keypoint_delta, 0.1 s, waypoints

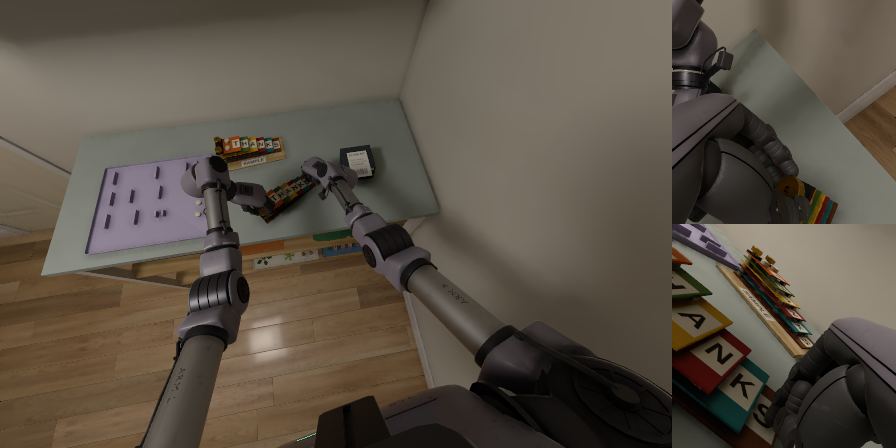R -113 769 496, -27 94 22, -72 -35 60, 0, tips 21 44 80, 20 38 120, 5 43 75, -11 40 66, -27 37 60. L -255 708 320, 0 100 0, -99 0 -13, 17, tips 18 -30 124, 22 -62 125, 5 -62 125, -12 -41 58, -27 -38 52. Base. Head -17 69. Camera 784, 0 93 36, 100 0 0

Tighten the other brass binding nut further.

R500506498502500499502500499t500500500i501508504m500501501r500500500l500500500 L501499500493501500506501501t500504500i501495500m500494500r500500501l500500501 B500500500 E501500
